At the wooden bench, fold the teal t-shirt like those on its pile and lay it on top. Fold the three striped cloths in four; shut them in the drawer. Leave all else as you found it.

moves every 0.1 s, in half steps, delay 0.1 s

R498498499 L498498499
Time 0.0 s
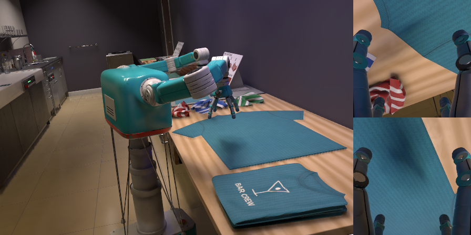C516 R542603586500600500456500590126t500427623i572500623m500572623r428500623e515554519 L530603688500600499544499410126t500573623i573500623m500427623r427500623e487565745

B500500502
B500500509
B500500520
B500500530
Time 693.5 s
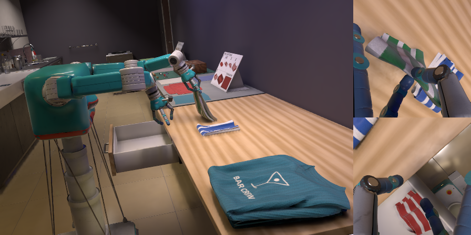C516 R476616626532595506407533483037t500475623i596500609m500525623r409500613e452551552 L519597692545589508588454516000t500508620i584500618m500494619r425500622e429561716

L486458506499500511500
L483460507499500511500
L478462507500500509500
L476464508498500508500
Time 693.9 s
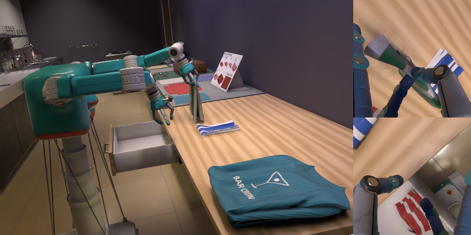C516 R476616626532595506407533483037t500475623i596500609m500525623r409500613e452551552 L516589693538592507591462517000t500508620i584500618m500494619r425500622e429555714

L477466506498500508500
L478470507498500508500
L482478504499500506500
L487486502500500504500
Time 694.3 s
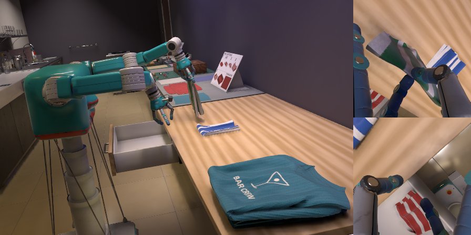C516 R476616626532595506407533483037t500475623i596500609m500525623r409500613e452551552 L511583695532595506593468517000t500508620i584500618m500494619r425500622e429552716

L493492501
hold
hold
hold
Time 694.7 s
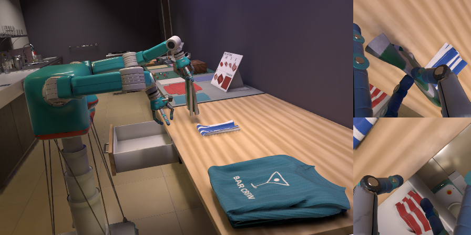C516 R476616626532595506407533483037t500475623i596500609m500525623r409500613e452551552 L510582695531595506593469517000t500508620i584500618m500494619r425500622e429551717

hold
hold
hold
hold
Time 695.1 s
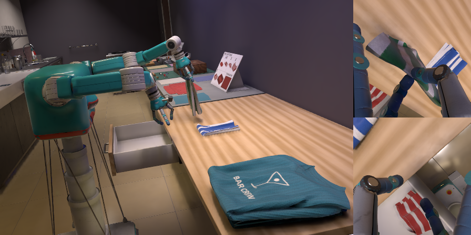C516 R476616626532595506407533483037t500475623i596500609m500525623r409500613e452551552 L510582695531595506593469517000t500508620i584500618m500494619r425500622e429551717

hold
hold
hold
hold
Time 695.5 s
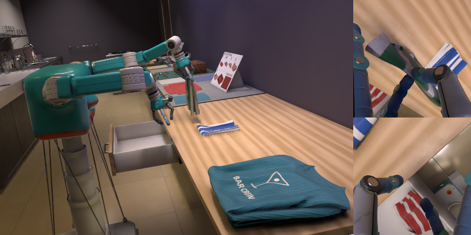C516 R476616626532595506407533483037t500475623i596500609m500525623r409500613e452551552 L510582695531595506593469517000t500508620i584500618m500494619r425500622e429551717

hold
hold
hold
hold
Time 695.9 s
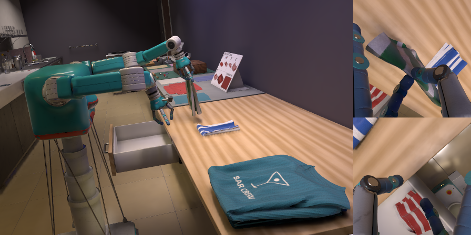C516 R476616626532595506407533483037t500475623i596500609m500525623r409500613e452551552 L510582695531595506593469517000t500508620i584500618m500494619r425500622e429551717

hold
hold
hold
hold
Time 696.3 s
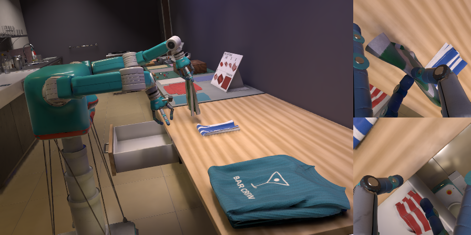C516 R476616626532595506407533483037t500475623i596500609m500525623r409500613e452551552 L510582695531595506593469517000t500508620i584500618m500494619r425500622e429551717

hold
hold
hold
hold
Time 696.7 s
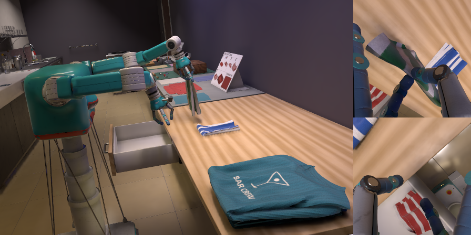C516 R476616626532595506407533483037t500475623i596500609m500525623r409500613e452551552 L510582695531595506593469517000t500508620i584500618m500494619r425500622e429551717

hold
hold
hold
hold
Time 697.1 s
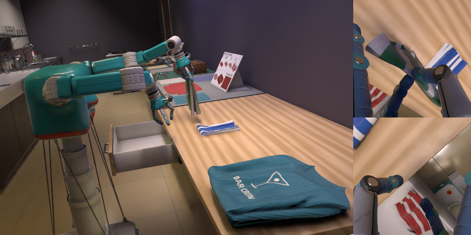C516 R476616626532595506407533483037t500475623i596500609m500525623r409500613e452551552 L510582695531595506593469517000t500508620i584500618m500494619r425500622e429551717

hold
hold
hold
hold
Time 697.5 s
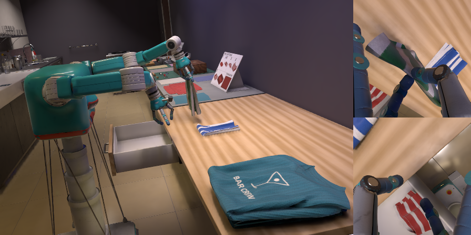C516 R476616626532595506407533483037t500475623i596500609m500525623r409500613e452551552 L510582695531595506593469517000t500508620i584500618m500494619r425500622e429551717

hold
hold
hold
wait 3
L496496500
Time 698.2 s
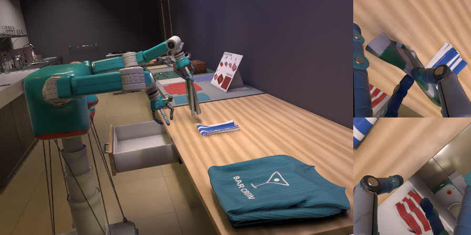C516 R476616626532595506407533483037t500475623i596500609m500525623r409500613e452551552 L510582695531595506593469517000t500508620i584500618m500494619r425500622e429551717

L488496505
L477496513
L465498520499500502500
L457498522
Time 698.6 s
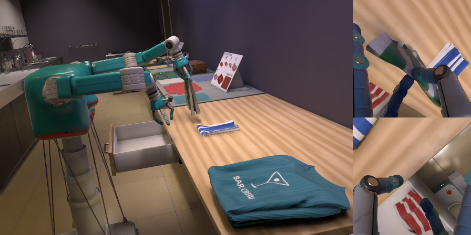C516 R476616626532595506407533483037t500475623i596500609m500525623r409500613e452551552 L507582697531595506593469517000t500508620i584500618m500494619r425500622e428552720

L453498525
L451498528501500503500
L449498528
L450496526
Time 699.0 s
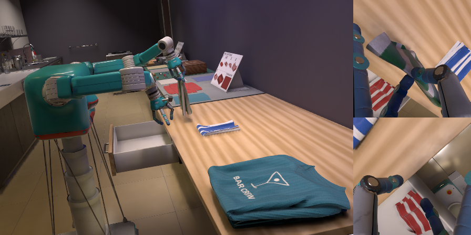C516 R476616626532595506407533483037t500475623i596500609m500525623r409500613e452551552 L497582702530595506594470517000t500508620i584500618m500494619r425500622e424557732

L450498526499500502500e477506549
L448498525e474496550
L448498525500500504500e470496548
L449498523e469490545
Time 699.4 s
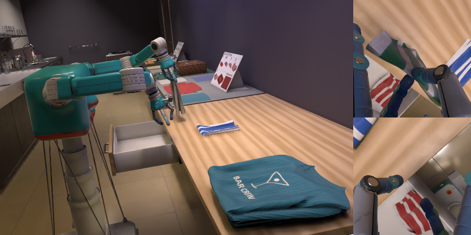C516 R476616626532595506407533483037t500475623i596500609m500525623r409500613e452551552 L487582708529596505594470517000t500508620i584500618m500494619r425500622e418558744

L448500525e463490548
L448498525499500502500e466490543
L449502523e465492540
L450506521e460488542
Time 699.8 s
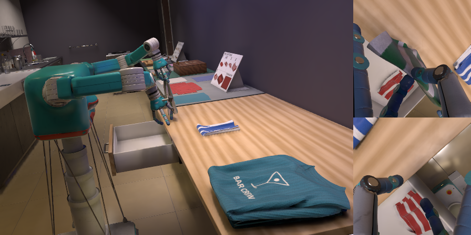C516 R476616626532595506407533483037t500475623i596500609m500525623r409500613e452551552 L476583713528596505594472517000t500508620i584500618m500494619r425500622e411556754

L448506522e459490539
L448510522
L450514521
L453518520
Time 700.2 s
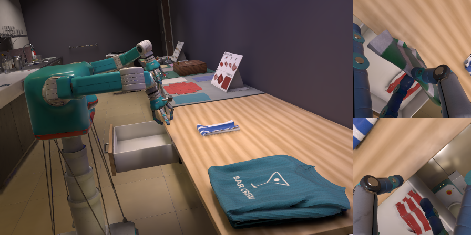C516 R476616626532594506407533483037t500475623i596500609m500525623r409500613e452551552 L466584717528596505594472517000t500508620i584500618m500494619r425500622e402555762

L454520519
L455524517
L461532513
L468538510
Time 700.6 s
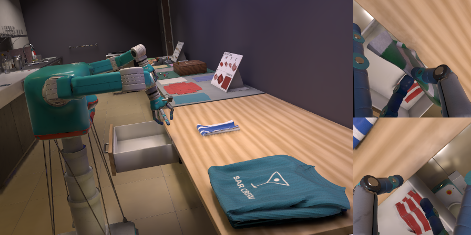C516 R476616626532595506407533483037t500475623i596500609m500525623r409500613e452551552 L456591722528596505594472518000t500508620i584500618m500494619r425500622e393557769

L476544508
L484548505
L490550502499500502500
L492552503
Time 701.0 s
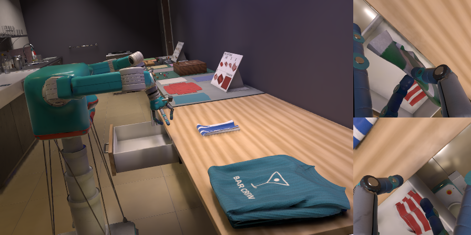C516 R476616626532595506407533483037t500475623i596500609m500525623r409500613e452551552 L451600723528596505594472517000t500508620i584500618m500494619r425500622e387561772

L493552501e493532501
L496552500e493536501
L498550499
L500548500
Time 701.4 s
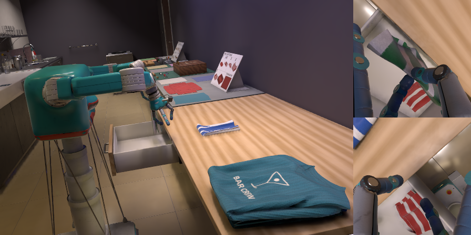C516 R476616626532595506407533483037t500475623i596500609m500525623r409500613e452551552 L450613724527596505595473518000t500508620i584500618m500494619r425500622e385567772

L498546499
L498542499
L498532499
L500518500
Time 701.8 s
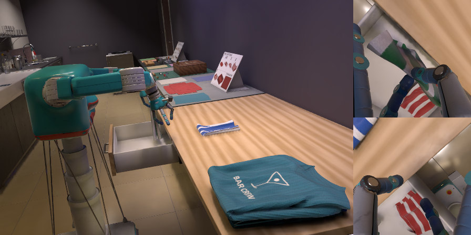C516 R476616626532595506407533483037t500475623i596500609m500525623r409500613e452551552 L450624723527596505595473517000t500508620i584500618m500494619r425500622e384573772

L500508500501500498500
hold
hold
L497496501
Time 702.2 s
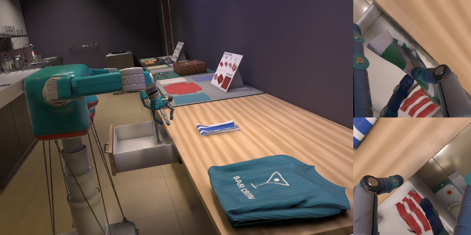C516 R476616626532595506407533483037t500475623i596500609m500525623r409500613e452551552 L450626723527596505594472517000t500508620i584500618m500494619r425500622e384574772

hold
hold
hold
hold
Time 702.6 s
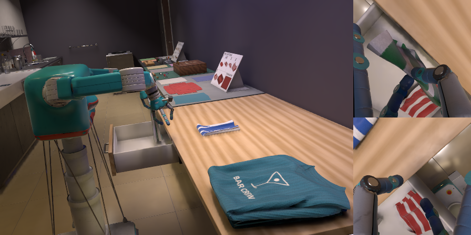C516 R476616626532595506407533483037t500475623i596500609m500525623r409500613e452551552 L450626724527596505594472517000t500508620i584500618m500494619r425500622e384574772

hold
hold
hold
hold
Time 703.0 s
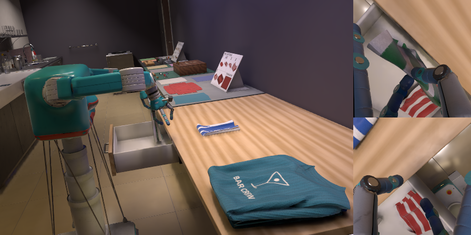C516 R476616626532595506407533483037t500475623i596500609m500525623r409500613e452551552 L450626724527596505594472517000t500508620i584500618m500494619r425500622e384574772

hold
hold
hold
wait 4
L503498499
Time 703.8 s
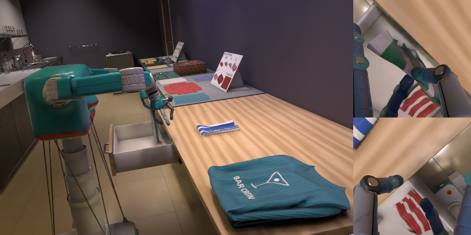C516 R476616626532595506407533483037t500475623i596500609m500525623r409500613e452551552 L450626724527596505594472517000t500508620i584500618m500494619r425500622e384574772

L509500500
L512502502
L516504504
L516506504
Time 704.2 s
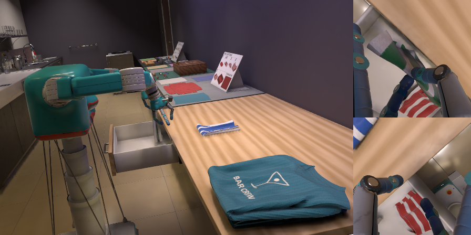C516 R476616626532595506407533483037t500475623i596500609m500525623r409500613e452551552 L453626724527596505594472517000t500508620i584500618m500494619r425500622e385575771

L515510501
L513512500
L511514501
L505510503
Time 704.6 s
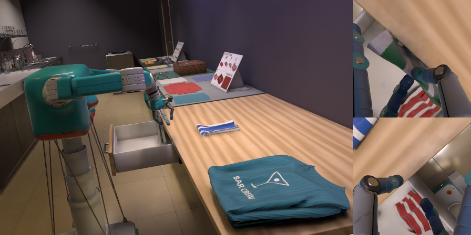C516 R476616626532595506407533483037t500475623i596500609m500525623r409500613e452551552 L456629724527596505594472517000t500508620i584500618m500494619r425500622e387576770

L500506500
hold
hold
hold
L494500499
